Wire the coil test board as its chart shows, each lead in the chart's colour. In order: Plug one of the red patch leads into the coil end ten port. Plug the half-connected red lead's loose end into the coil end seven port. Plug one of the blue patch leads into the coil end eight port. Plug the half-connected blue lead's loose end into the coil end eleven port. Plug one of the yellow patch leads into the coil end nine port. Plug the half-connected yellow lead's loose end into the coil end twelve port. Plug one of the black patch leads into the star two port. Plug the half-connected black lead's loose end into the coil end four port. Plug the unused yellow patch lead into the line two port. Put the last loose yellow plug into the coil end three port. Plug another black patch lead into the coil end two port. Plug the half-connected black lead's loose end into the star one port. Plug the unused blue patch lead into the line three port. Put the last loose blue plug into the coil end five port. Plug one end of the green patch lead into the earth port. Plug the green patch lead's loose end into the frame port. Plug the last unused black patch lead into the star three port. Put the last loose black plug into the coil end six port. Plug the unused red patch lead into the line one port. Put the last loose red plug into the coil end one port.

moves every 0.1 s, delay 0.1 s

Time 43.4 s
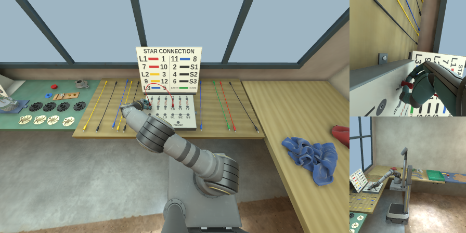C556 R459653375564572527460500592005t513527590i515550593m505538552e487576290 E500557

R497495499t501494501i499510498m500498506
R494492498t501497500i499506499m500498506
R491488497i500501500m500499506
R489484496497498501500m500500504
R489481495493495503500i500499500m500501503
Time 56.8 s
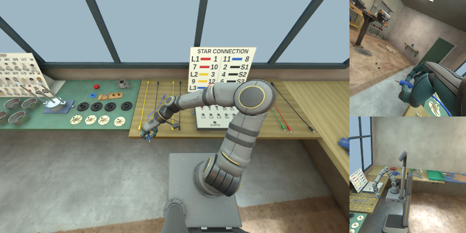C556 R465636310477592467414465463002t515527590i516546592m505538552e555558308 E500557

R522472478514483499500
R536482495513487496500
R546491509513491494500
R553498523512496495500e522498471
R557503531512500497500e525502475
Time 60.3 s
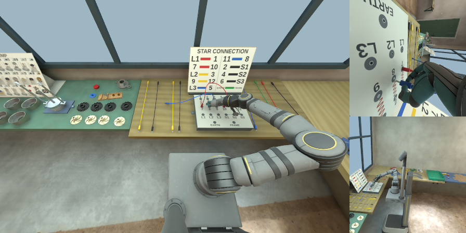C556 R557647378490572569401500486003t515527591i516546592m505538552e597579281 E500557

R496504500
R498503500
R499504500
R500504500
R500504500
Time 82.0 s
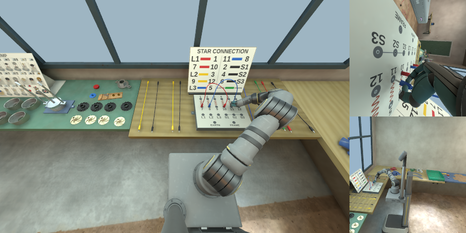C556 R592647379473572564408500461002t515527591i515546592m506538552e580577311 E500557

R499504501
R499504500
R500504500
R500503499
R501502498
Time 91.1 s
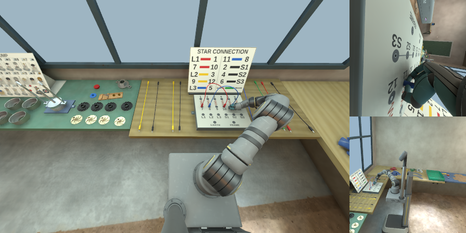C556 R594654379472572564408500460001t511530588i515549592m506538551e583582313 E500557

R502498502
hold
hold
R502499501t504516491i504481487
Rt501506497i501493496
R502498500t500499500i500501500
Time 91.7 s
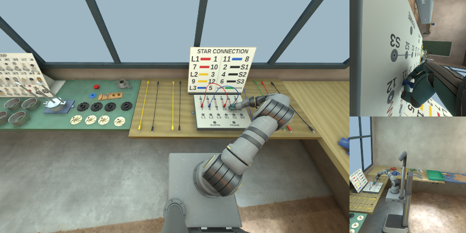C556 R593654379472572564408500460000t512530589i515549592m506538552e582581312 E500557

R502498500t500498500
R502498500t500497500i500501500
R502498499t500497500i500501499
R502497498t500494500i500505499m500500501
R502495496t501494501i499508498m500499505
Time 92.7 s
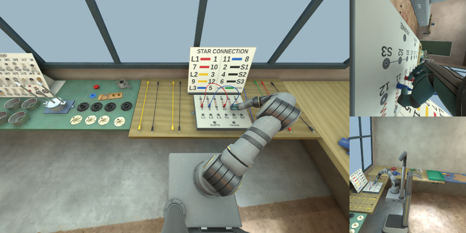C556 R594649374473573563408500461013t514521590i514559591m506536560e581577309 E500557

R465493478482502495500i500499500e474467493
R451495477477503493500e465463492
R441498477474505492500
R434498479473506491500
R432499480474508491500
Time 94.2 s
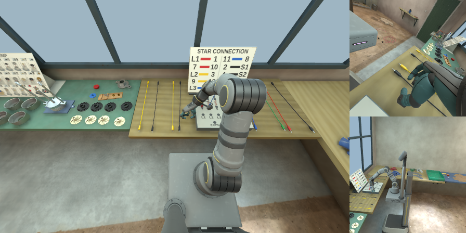C556 R516650349506595469400503492014t514521591i514558591m506537562e542555307 E500557

R436513504470505502500
R442513504473504502500
R453511504478503501500
R464508502484502501500
R477505501490502501500
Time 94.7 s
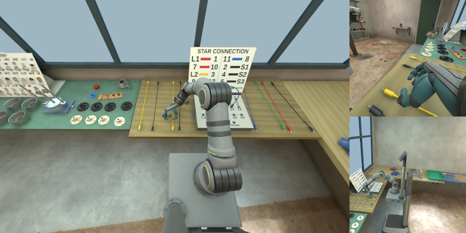C556 R491655348502575434400500497014t514521591i514558591m506537562e533572323 E500557

R487502501494502500500
R494501501497501500500
hold
R500500500
hold
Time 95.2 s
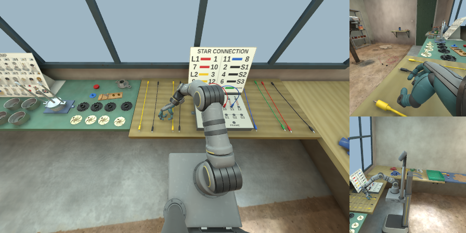C556 R485656348501569428400500498014t514521591i514558591m506537562e530578326 E500557

hold
hold
hold
R502499500
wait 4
R505501498t500498500i500502500
R511502495
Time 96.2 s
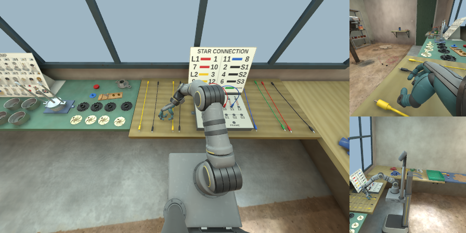C556 R486656348501569428400500498014t514521591i514558591m506537562e530577326 E500557

R520505491
R526507487500499500500
R526509485
R522511486e511496499
R514510490
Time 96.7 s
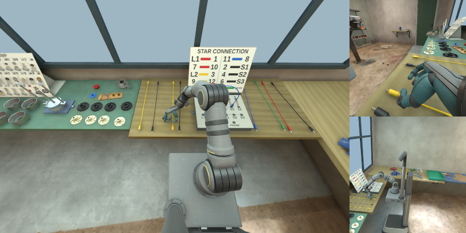C556 R494658345502569428400500498016t514519591i514560591m506537562e533575325 E500557

R507509494
R502505497
hold
hold
hold
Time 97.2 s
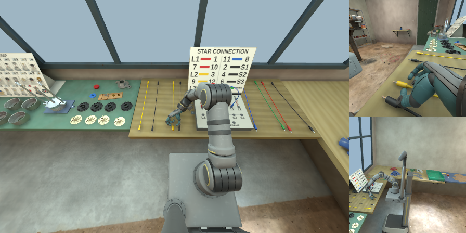C556 R497662342502569428400500498016t514519591i514560591m506537562e535575326 E500557

R499501498t500501500
R498502496501500500500t501507498i501494498
R497503493t500502500i500498500
R496504491t500505499i500495499
R495506492t501513495i502488495m500500498
R494507494501500501500t500500499i500498500m500500501
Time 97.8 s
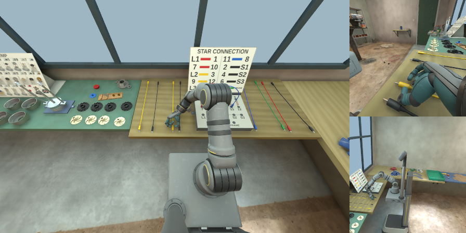C556 R496663339502570429400500498010t514524590i515555590m506537562e534574325 E500557

R496507497t501507497i501493497m500500499
R498507499t500493503i499507504m500500501
Rt500494503i499506503m499500502
Rt499493503
Rt499495502
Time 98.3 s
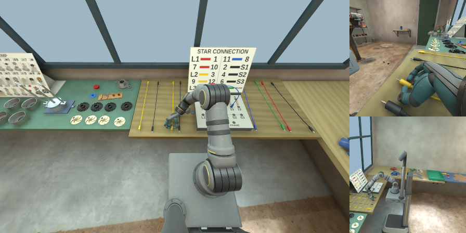C556 R494666338501571429400499497009t515524590i515554591m505537562e534575326 E500557

Ri499503501m500500501
Rt498496501i499503501
Rt498499501i499500501
Rt499503500i500496501
Rt499504500
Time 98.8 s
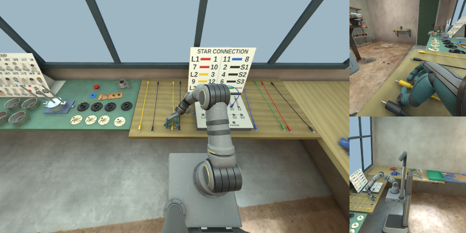C556 R494666338501571429400499498011t515522591i515555591m505537563e534575326 E500557

Rt499505499i500495500
Rt499504500i500495500
Rt499499500i501495500
Ri501495500
Ri501495500
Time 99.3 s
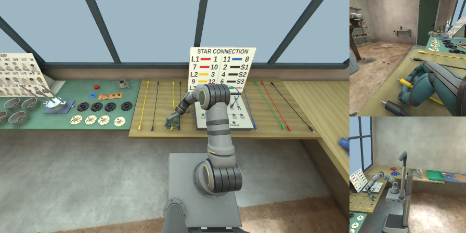C556 R494666338501571429400499498004t516526590i516549591m505537563e534575326 E500557

Rt499502499i500498499m500500499
Rt500507497i501496497m500500497
Rt500511496i501493495
Rm500500497
Rt500511496i501491496m500500497
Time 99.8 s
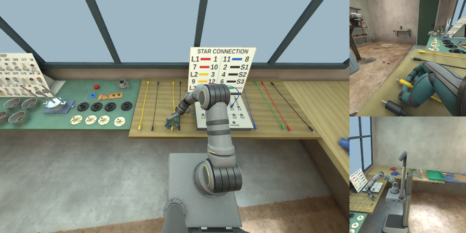C556 R494666338501571429400499497003t516526590i516547591m505537561e534575326 E500557

hold
R501502500m500500497
Ri502491495
hold
Rm500500498
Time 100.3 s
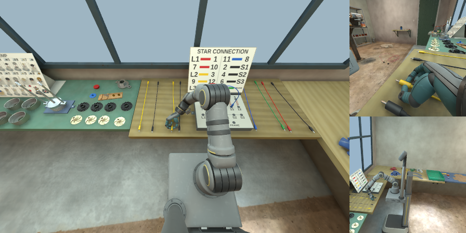C556 R494666338501571429400499498003t516527590i516546591m505538557e534575326 E500557

hold
R501499500t500511495i502490494m500500498
R501495500
R501492500
R501489500t501508497i502492496m500500498
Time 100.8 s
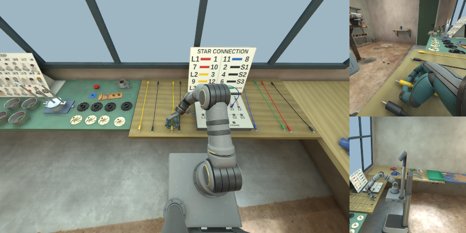C556 R494665338501571429400500498002t515527590i516546591m505538554e534575325 E500557

R501492500t501505499i501495498
R501495500
hold
hold
hold
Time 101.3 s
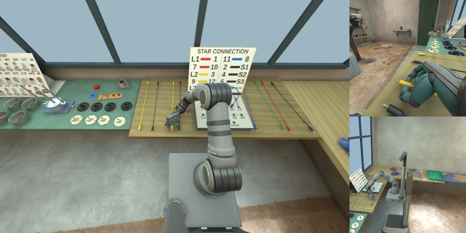C556 R494662338501571429400500498003t515527590i516547592m505538553e534573324 E500557

R501496497502498500500t501506498
R500490492504495501500t501506497i501494496
R500480482509491503500
R500470473513488506500
R500458463517485509500t501507497i502493496
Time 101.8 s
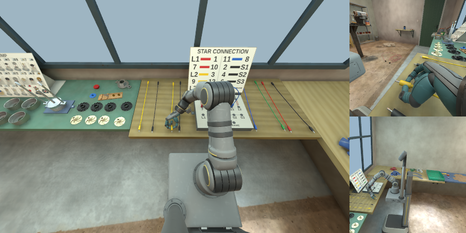C556 R494658335504575434400498491002t515527590i515547592m505538552e534569321 E500557

R501450456519484512500t501508497i502492495
R504447451520484515500t501510496i502490494
R508446450519486517500t501511495i501489493
R516448455517488518500t501512494i501488492
R524451462517491518500t502514493i503487491
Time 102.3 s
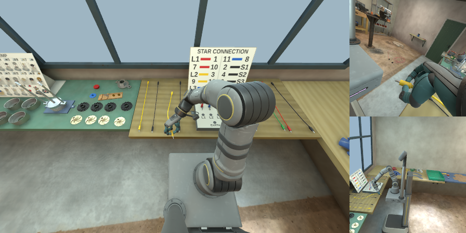C556 R496637316499591460407484467002t514528590i515546592m505538552e537548296 E500557

R536460478517494518500
R545470495518497516500
R553484515518501512500
R557496530519504508500
R558507541519507505500
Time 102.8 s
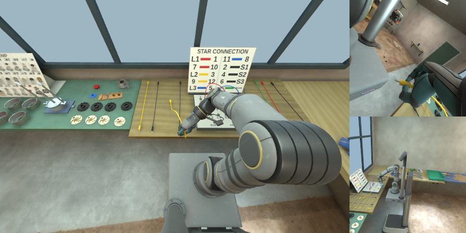C556 R512624313478597485414474456002t514528590i516547592m505538552e539542270 E500557

R557514547519509503500
R555518550519511501500
R553520552519512500500
R551521552519513499500
R550522553519514498500
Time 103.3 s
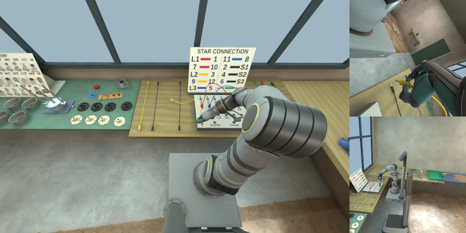C556 R535630334474595516409482462002t514528590i516547592m505538552e544543280 E500557

R550522554520515497500
R549523555520516497500
R547523555520517497500
R544523554520517497500
R539521550519516496500
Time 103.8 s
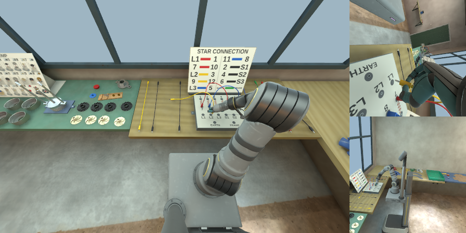C556 R555640359483586548402492480002t514528590i516547592m505538552e552549294 E500557

R534519545518514496500e521517519
R526515537514511497500
R520512529511509498500
R513508520507506498500
R507505512505504499500
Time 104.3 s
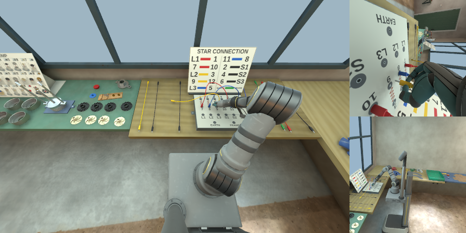C556 R567646376496574567400499496002t514528590i516547592m505538552e560556303 E500557

Rt502509496i502490494
R501500502t501506498i501494497
R501500501
hold
hold
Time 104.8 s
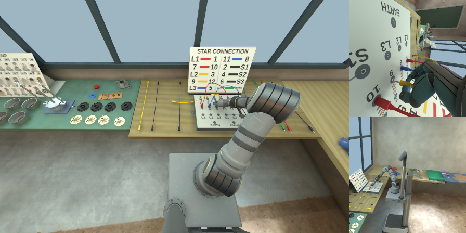C556 R569647378499572570400500498002t514528590i515547592m505538552e561557304 E500557

R499501500
R498502501
R497503501
R498504501
R499504500
R500504500
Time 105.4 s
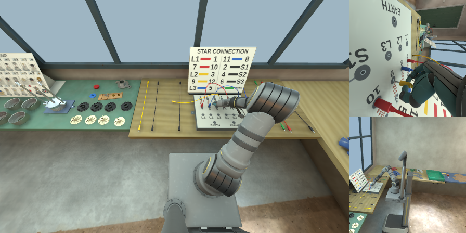C556 R568648379499572569400500498002t514528590i515547592m505538552e561557305 E500557

R501503500
R501503500
R501503499502500501500
R502503498505500503500
hold
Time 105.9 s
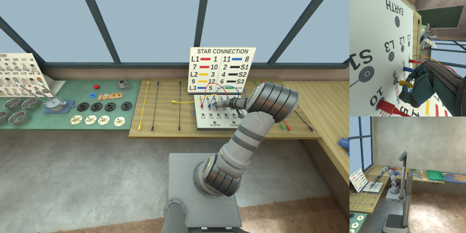C556 R568650379498572570400499498002t514528590i515547592m505538552e562558305 E500557

Ri502493495
Rt502508497i502491495
Rt502509496i502490494
Rt502511495i501489493
Rt502514493i502486490
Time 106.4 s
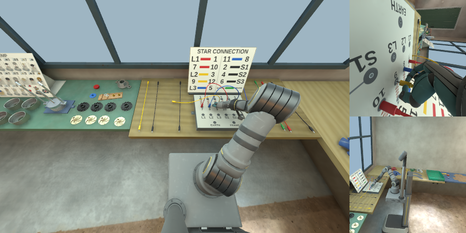C556 R568650378497569573400497498002t514528590i517547592m505538552e563559306 E500557

R501504500t503519489i504482486
R501507500
R500510500t504520489i505481486
R499511500
R500510499
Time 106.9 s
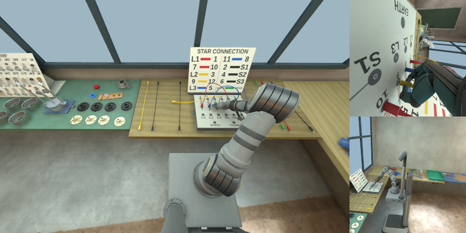C556 R568651378497569573400497498001t514528590i515547592m505538552e564559306 E500557

R502509498
R504507499
R504506501
R503507502
R502507503
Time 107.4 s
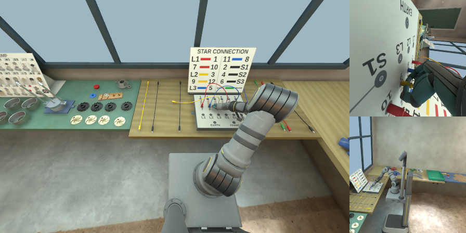C556 R569653378496568573400497498001t513529590i515548592m505538552e565561307 E500557

R501508502
R501508501
R501508500
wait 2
R501504501
R501501501
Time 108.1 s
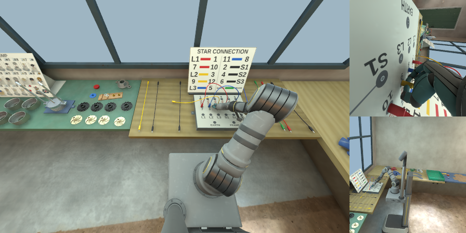C556 R569653378496568573400497498001t512529589i515548592m505538552e565561308 E500557

R501499501
R501498501
hold
hold
R501499500
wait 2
Rt502510495i503489494
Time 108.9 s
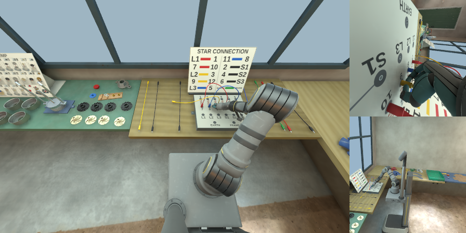C556 R569653378497569573400497498001t513529590i515547593m505538552e564560307 E500557

R501498499t500500499i500499500
Rt500499500i500501500
R501498499t500498500i500502500
R501498499t500498500i500502499
R501498498t500497500i500502499
R500497497t500495500i499506498m500499504
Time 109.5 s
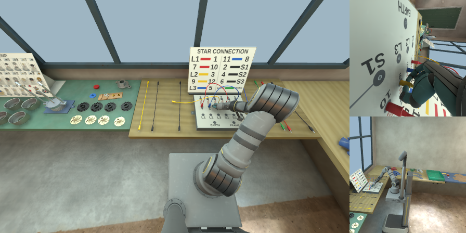C556 R569652378497569573400497498005t513527590i515551593m505538552e564560306 E500557

R500496495t501497500i499506498m500500505
R500492492i500504499m500500505
R499489489500501501500i500501500m500500505
R496486486498503501500m500500504
R490486485496506502500i500499500m500499504
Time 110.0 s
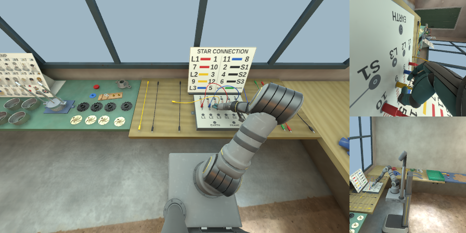C556 R569649374497569573400497499010t514524590i515556591m505537559e563558304 E500557

R479487486493511503500i500499500
R469489489490516504500
R459492492486521506500
R454495494484524508500
R452498497484526509500
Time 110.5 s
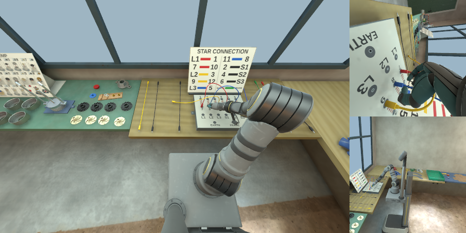C556 R558645369508578562403493521010t514524590i515555591m505536562e554549295 E500557

R453501500484527510500
R455503503485527512500
R458505506486527513500
R460505509487527514500
R463505511488527514500
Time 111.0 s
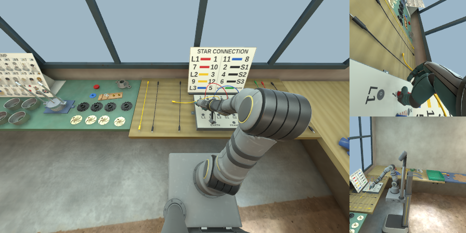C556 R538646368514592537421488560010t514524590i515555591m505536562e545545288 E500557

R465504513488526515500
R467504514489526515500
R468503515490526516500
R470502516490526516500
R472502518491526517500
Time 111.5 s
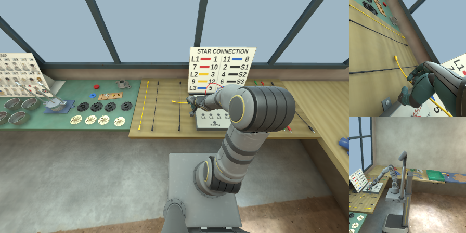C556 R522648373503599516455487588010t514524590i515555591m505536562e541546291 E500557

R475502519492527517500
R478502521494527518500
R480502523495528518500
R483503526496528518500
R486504529497528518500
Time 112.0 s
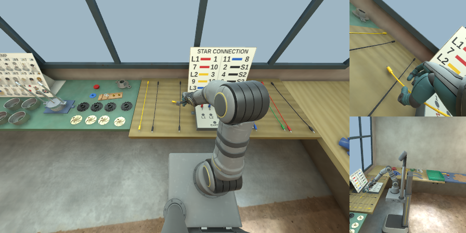C556 R511649381481598508497492600010t514524590i515555591m505536562e535549298 E500557

R490505531498528517500
R494506531500527516500
R497506528501523513500
R500506524501519511500
R501504518501513507500
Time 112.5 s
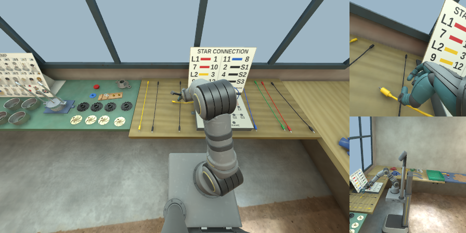C556 R506652394463591516537499593010t514524590i515555591m505536562e524555305 E500557

R501503512501508504500
R501501506501504502500
hold
hold
hold
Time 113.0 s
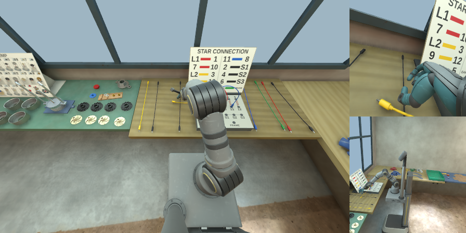C556 R506652398460589521546500589010t514524590i515555591m505536562e521558307 E500557

R498502497t500497500i500503500
R495504493501501501500t499495500i499504500
R488508486501502503500
R484511481502502504500
R483514481502502503500i500501500
R486515486502501502500
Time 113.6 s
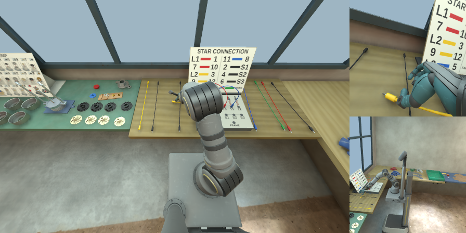C556 R503655394458588523548500588016t513519590i514559591m505536562e518558306 E500557

R491513493501501502500
R495510497
R498506500t501500500
hold
hold
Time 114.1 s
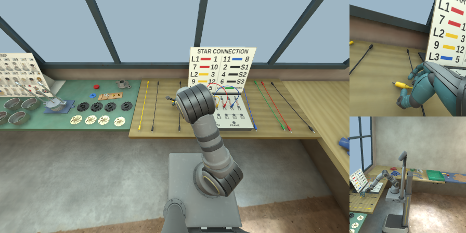C556 R499660391456586525549500587017t513519590i514560591m505536562e513560306 E500557

R501500500
hold
R501501501t500502500i500497500
R499506506499500498500t500504500i500495500
R497512510498501496500
R497514509t500504500i500495500
R498511505i500495500
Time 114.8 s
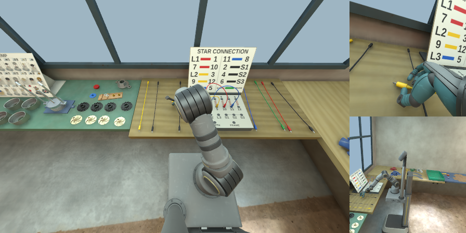C556 R498662392458587524549500587012t514522590i514556592m505536562e511563307 E500557

Ri500495500
Rt500502500i500495500
Rt500503500i500495500
R501500500t500503500i500495500
Rt500503500i500495500
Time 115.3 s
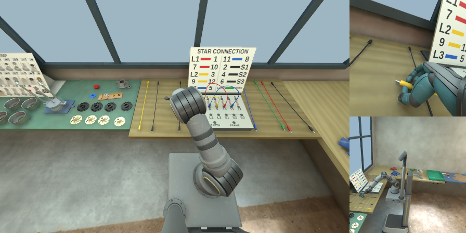C556 R498665394459588524550500587005t514525590i515549592m505536562e509565308 E500557

Rt500500499i500498499
Rt501504498i501495496m500500499
Rt501509496i502492494m500500497
Rt501510495i502491494
Rt501511495i502490495m500500497
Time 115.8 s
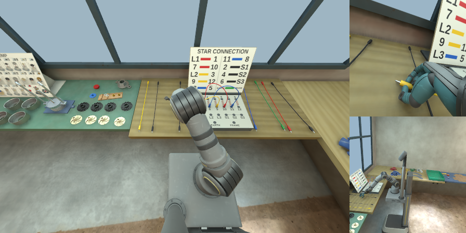C556 R498665394459588524550500587002t515527590i516546591m505536561e509565308 E500557

Rm500500497
hold
R501496500m500500497
R501492500
R501489500
